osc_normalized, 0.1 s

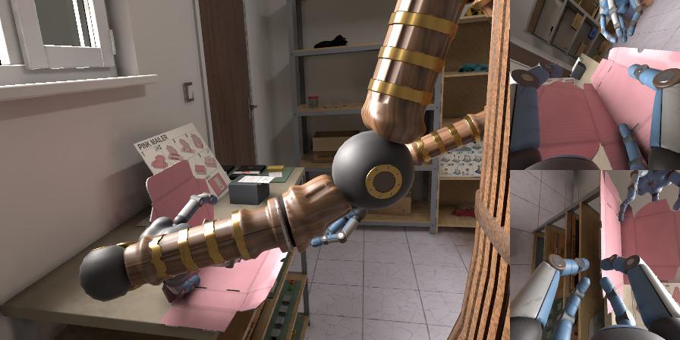R 358 -113 34, 69 50 -52, 71 -61 35, 36, tips 0 -28 179, 28 0 179, 0 28 179, -28 0 179. L 558 96 101, -9 -96 -26, -97 15 -20, 162, tips 0 91 178, 90 0 179, 0 -91 179, -91 0 179. Base. Camera 202 806 454, 29 -92 -25, -96 -28 -8

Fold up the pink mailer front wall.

[0.050, 0.036, -0.019, 0.005, -0.013, -0.013, 0.59, 0.000, 0.000, 0.000, 0.000, 0.000, 0.000, 0.000, 0.000, 0.000, 0.000, 0.000, 0.000, 0.000, 0.000, 0.000, 0.000, 0.000, 0.000, -0.65, 0.000, 0.000, 0.000, 0.000, 0.000, 0.000, 0.000, 0.000, 0.000, 0.000, 0.000, 0.000, 0.000, 0.000, 0.000]
